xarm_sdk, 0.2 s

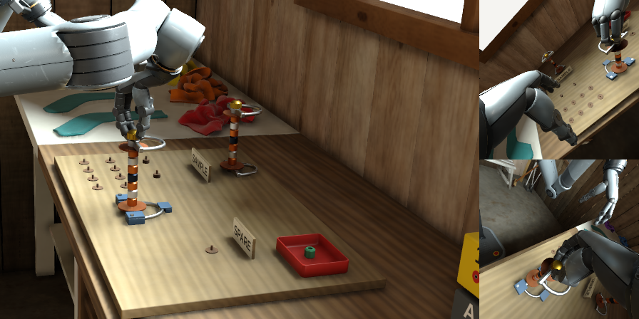R 519 48 191, 0 -1 -100, -38 92 -1, 18, tips 16 31 123, 25 65 124, 6 65 124, -13 41 63. L 441 300 240, -1 0 -100, -99 16 1, 96, tips 17 13 122, 29 -106 123, 6 -107 125, -18 -107 121. Base. Camera 116 -1359 630, 39 87 -32, 92 -39 7
right.set_servo_cartesian([519.0, 48.4, 191.0, -179.2, -0.3, -157.5])
right.set_gripper_position(158)
right.move_thumb(15.8, 30.7, 123.0)
right.move_index(25.2, 65.1, 124.3)
right.move_middle(5.6, 65.0, 123.8)
right.move_ring(-13.2, 40.6, 62.5)
left.set_servo_cartesian([441.1, 299.6, 240.4, 179.5, -0.1, -99.3])
left.set_gripper_position(850)
left.move_thumb(16.9, 12.7, 121.9)
left.move_index(29.1, -106.0, 123.5)
left.move_middle(5.6, -106.9, 124.6)
left.move_ring(-18.0, -107.0, 121.0)
base.move(0.0, 0.0, 0.0)

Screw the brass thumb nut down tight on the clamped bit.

right.set_servo_cartesian([516.3, 49.2, 190.9, -179.8, 0.0, -182.5])
right.set_gripper_position(28)
right.move_thumb(17.7, 40.7, 120.5)
right.move_index(24.2, 58.2, 122.3)
right.move_middle(5.6, 60.4, 122.3)
right.move_ring(-13.2, 40.6, 59.5)
left.set_servo_cartesian([441.1, 300.3, 240.1, 179.5, 0.0, -99.3])
